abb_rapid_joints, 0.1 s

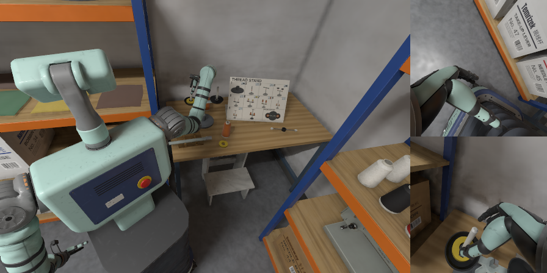R joints 25 40 64 95 87 -135 51, 381 -624 1027, 25 31 -92, 82 -58 2, 44, tips 13 0 105, 12 77 106, 5 36 60. L joints -10 18 -6 53 94 -47 31, 195 261 505, 6 -90 -43, -42 -42 81, 81, tips 13 10 103, 18 -89 104, 3 -89 105. Torso joints 263. Base. Camera -426 44 1657, 50 -51 -70, -67 -74 6
T_ROB_R: MoveAbsJ [25.3,40.5,63.5,94.7,86.6,-135.1,51.5], vmax, fine, tool0;
T_ROB_R: g_MoveTo 43.8;
T_ROB_R: Set_thumb [13.3,0.3,104.6];
T_ROB_R: Set_index [12.4,76.9,105.7];
T_ROB_R: Set_middle [5.4,36.3,60.3];
T_ROB_L: MoveAbsJ [-10.2,17.9,-5.5,53.0,94.0,-46.7,30.7], vmax, fine, tool0;
T_ROB_L: g_MoveTo 80.6;
T_ROB_L: Set_thumb [12.8,10.3,103.3];
T_ROB_L: Set_index [17.8,-89.0,104.3];
T_ROB_L: Set_middle [3.4,-89.5,105.3];
Set_torso [263.1];
Set_base [0.0,0.0,0.0];

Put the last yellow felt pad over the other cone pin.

T_ROB_R: MoveAbsJ [21.4,45.7,62.7,97.9,94.2,-138.7,62.5], vmax, fine, tool0;
T_ROB_R: g_MoveTo 49.2;
T_ROB_R: Set_thumb [12.4,-2.8,104.6];
T_ROB_R: Set_index [12.4,81.9,105.7];
T_ROB_R: Set_middle [5.4,36.8,61.5];
T_ROB_L: MoveAbsJ [-10.0,17.8,-5.4,52.4,94.2,-46.6,30.1], vmax, fine, tool0;
Set_torso [264.3];
